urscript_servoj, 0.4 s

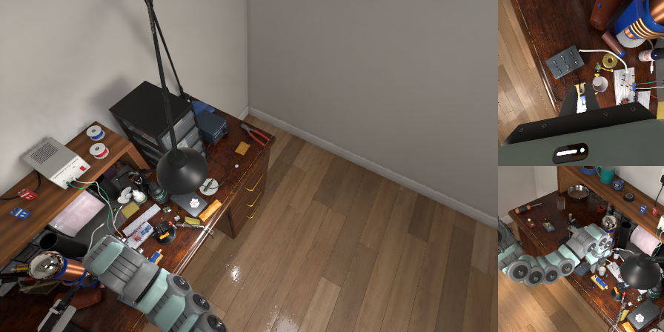R joints -73 5 9 25 24 -37 -84, 263 435 76, -9 6 -99, 31 95 3, 17. Torso joints 507. Base. Camera 285 20 979, 49 15 -86, 29 -96 0
servoj([-1.2698, 0.0913, 0.1505, 0.4321, 0.4244, -0.6523, -1.4632])
rq_move(215)
set_torso([0.507])
set_base([0.000, 0.000, 0.0000])

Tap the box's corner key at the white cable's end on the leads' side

servoj([-1.0165, 0.0502, 0.0455, 0.4586, 0.5018, -0.6131, -1.3175])
rq_move(255)
set_base([0.000, 0.000, -0.0002])
